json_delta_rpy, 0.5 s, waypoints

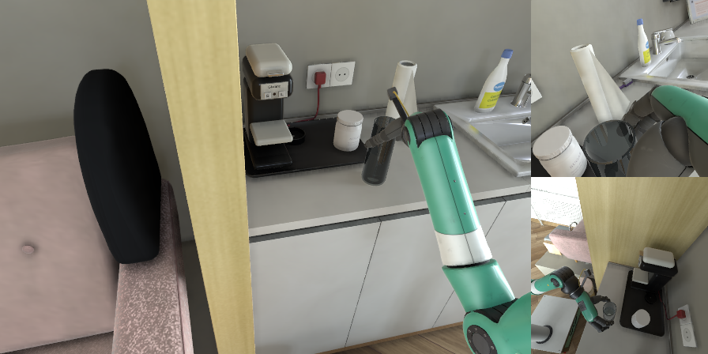R 21 -624 147, 21 -67 -72, -95 -30 0, 82, tips 21 7 154, 30 110 155, 6 109 154. Camera 534 54 656, -20 -75 -63, -96 27 -1

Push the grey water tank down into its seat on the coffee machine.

{"arm": {"position": {"x": 0.9, "y": -2.1, "z": -2.4}, "rotation": {"roll": -0.1, "pitch": 0.0, "yaw": 0.0}, "grip": 0.63, "thumb": {"thumb_x": 0.0, "thumb_y": 2.7, "thumb_z": 0.0}, "index": {"index_x": 0.0, "index_y": -3.8, "index_z": 0.0}, "middle": {"middle_x": 0.0, "middle_y": -4.5, "middle_z": 0.0}}}
